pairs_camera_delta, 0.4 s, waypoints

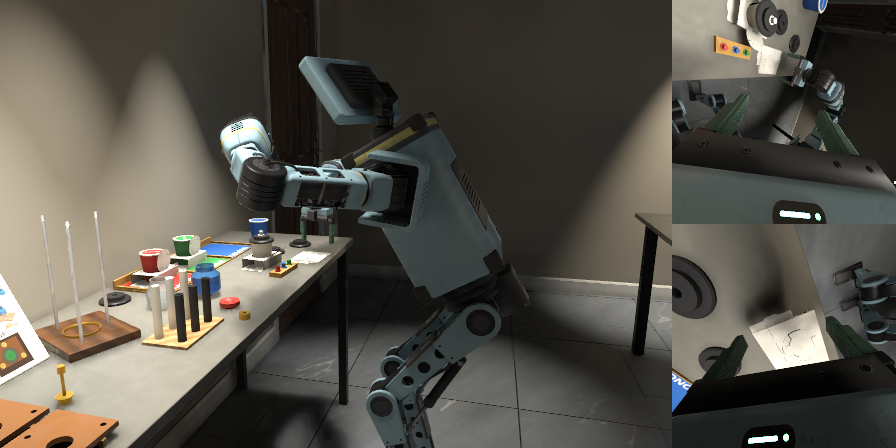R -69 54 1968, 1 98 21, 86 10 -49, 110. L -193 -153 1558, 21 46 86, 17 -89 43, 94. Base. Camera 533, -1 -98 -21

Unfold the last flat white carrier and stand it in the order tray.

R: position x=+2 y=+4 z=+4 rotation rx=+0.1 ry=+0.0 rz=-0.1 | L: position x=+2 y=-5 z=+1 rotation rx=+1.0 ry=+0.1 rz=-0.7 | base forward=+1 left=+0 turn_left=+0.0
